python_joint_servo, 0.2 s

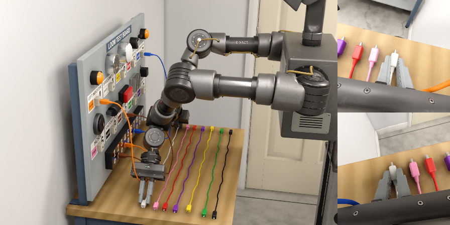R joints 95 -2 -148 80 -76 9 79, 538 -303 17, -2 -67 -74, -100 3 0, 13. L joints 95 -1 -148 77 -75 7 74, 557 309 17, 2 67 -74, 100 -3 0, 13. Torso joints 735. Base. Camera 255 1610 890, 16 -91 -39, -99 -17 0
right.servo_j([1.660, -0.032, -2.576, 1.394, -1.325, 0.152, 1.383])
right.gripper.move(0.013)
left.servo_j([1.655, -0.019, -2.576, 1.349, -1.315, 0.113, 1.294])
left.gripper.move(0.013)
torso.move(0.735)
base.move(0.000, 0.000, 0.000)

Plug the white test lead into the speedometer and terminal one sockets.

right.servo_j([1.706, -0.023, -2.543, 1.473, -1.352, 0.156, 1.422])
right.gripper.move(0.000)
left.servo_j([1.702, -0.009, -2.546, 1.426, -1.343, 0.115, 1.330])
left.gripper.move(0.000)
